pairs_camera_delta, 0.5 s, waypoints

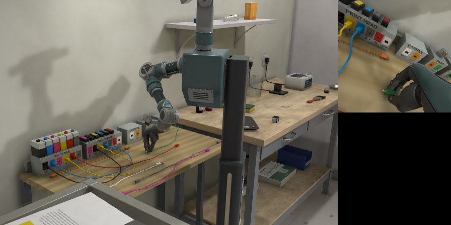R -96 174 1911, -12 96 26, -60 -28 75, 4, tips 14 36 124, 24 54 126, 6 55 125, -10 40 61, -21 40 55. Base. Camera 746, 2 -96 -29

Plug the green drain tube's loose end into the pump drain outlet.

position x=+38 y=-55 z=+38 rotation rx=-0.2 ry=+23.4 rz=+6.9 grip=-4 thumb thumb_x=+5 thumb_y=+31 thumb_z=-14 index index_x=-4 index_y=-16 index_z=-7 middle middle_x=+0 middle_y=-12 middle_z=-7 ring ring_x=+0 ring_y=+1 ring_z=-4 little little_x=+0 little_y=+1 little_z=-3 | base forward=+0 left=+0 turn_left=+0.0
